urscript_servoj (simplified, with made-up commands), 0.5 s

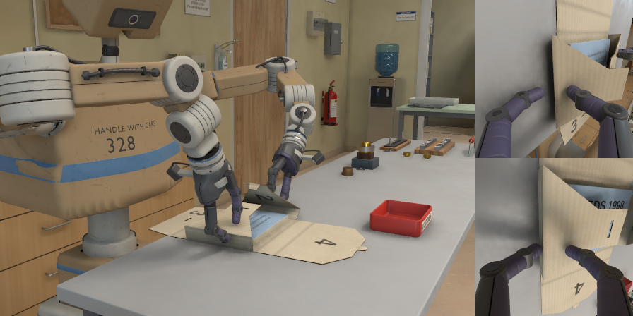R joints 105 36 -93 109 -61 16 79, 391 -104 40, 0 48 -88, 0 88 48, 30, tips 0 -24 146, 0 23 146. L joints 111 53 -117 117 -31 23 -109, 370 140 28, 0 -72 -70, 0 -70 72, 28, tips 0 24 146, 0 -21 146. Torso joints 384. Base. Camera 826 -891 338, -46 87 -19, 88 47 0
right: servoj([1.8293, 0.6270, -1.6309, 1.9027, -1.0691, 0.2837, 1.3869])
right: rq_move(195)
right: set_thumb([0.000, -0.024, 0.146])
right: set_index([0.000, 0.023, 0.146])
left: servoj([1.9309, 0.9323, -2.0489, 2.0334, -0.5383, 0.3932, -1.9005])
left: rq_move(198)
left: set_thumb([0.000, 0.024, 0.146])
left: set_index([0.000, -0.021, 0.146])
set_torso([0.384])
set_base([0.000, 0.000, 0.0000])

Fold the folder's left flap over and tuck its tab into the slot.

right: servoj([1.8263, 0.6224, -1.6300, 1.9047, -1.0666, 0.2792, 1.3913])
right: rq_move(196)
right: set_thumb([0.000, -0.023, 0.146])
right: set_index([0.000, 0.023, 0.147])
left: servoj([1.9256, 0.9309, -2.0494, 2.0330, -0.5339, 0.3903, -1.9008])
left: rq_move(192)
left: set_thumb([0.000, 0.023, 0.146])
left: set_index([0.000, -0.024, 0.147])
set_base([0.000, 0.000, 0.0001])
